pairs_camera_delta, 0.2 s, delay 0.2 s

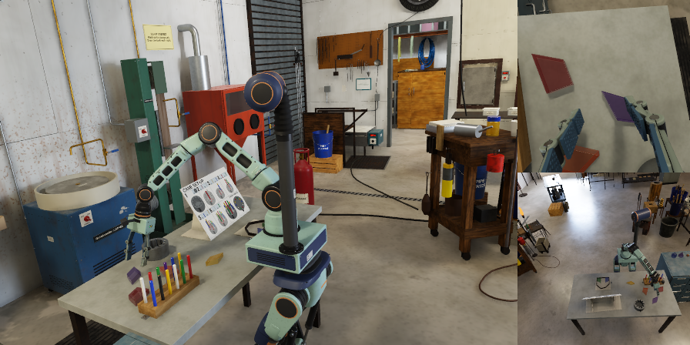R -505 353 1598, -18 97 15, -90 -23 37, 69. Base. Camera 850, -8 -96 -28

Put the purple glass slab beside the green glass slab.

position x=-35 y=+26 z=+48 rotation rx=-11.9 ry=-9.4 rz=-9.9 | base forward=+0 left=+0 turn_left=+0.0
